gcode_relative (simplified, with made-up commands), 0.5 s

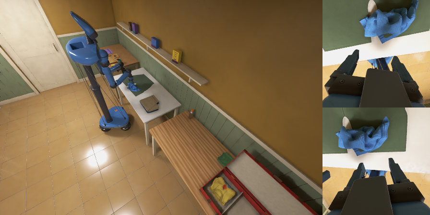R 420 -104 1015, 8 12 -99, 17 -98 -10, 66. L 399 98 1015, 4 -12 -99, -30 -95 10, 90. Base. Camera -220 -1866 2364, 40 55 -73, 83 -56 3

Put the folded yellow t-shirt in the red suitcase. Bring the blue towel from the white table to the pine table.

T1 G91 G1 X47.2 Y-16.5 Z-27.6 A-2.3 B-2.8 C-0.3 S37.7
T2 G91 G1 X-3.1 Y-24.6 Z-39.0 A2.5 B0.5 C-16.1 S32.3
M100 (base) -0.1 -0.5 0.0
